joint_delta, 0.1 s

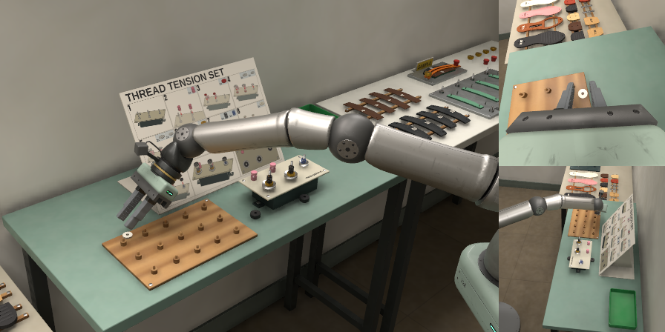R joints 25 74 -3 35 52 52 100, 839 -244 904, 65 34 -68, 46 -89 0, 30. Torso joints 517. Base. Camera 745 866 1685, -13 -85 -50, -99 13 4

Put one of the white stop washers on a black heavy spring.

R501507502497501497497500 B500500500
